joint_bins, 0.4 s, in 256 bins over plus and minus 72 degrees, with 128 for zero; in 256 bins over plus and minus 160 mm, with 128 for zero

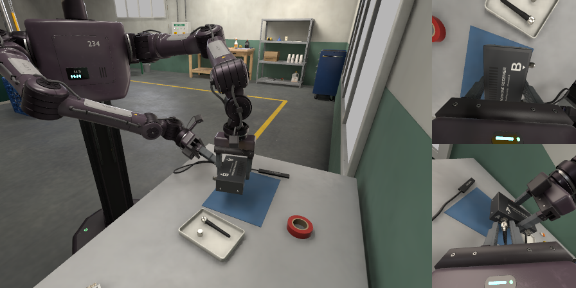R joints 70 -18 -115 67 6 -60 -129, 521 306 84, 84 43 -32, 51 -47 72, 24. L joints 99 35 -117 62 -75 16 75, 601 319 82, 0 0 -100, -67 -74 0, 75. Torso joints 700. Camera 1069 -7 457, -78 44 -44, 49 87 1

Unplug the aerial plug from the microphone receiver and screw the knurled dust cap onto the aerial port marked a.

119 140 147 136 123 144 138 49 128 128 128 128 128 128 128 150 128
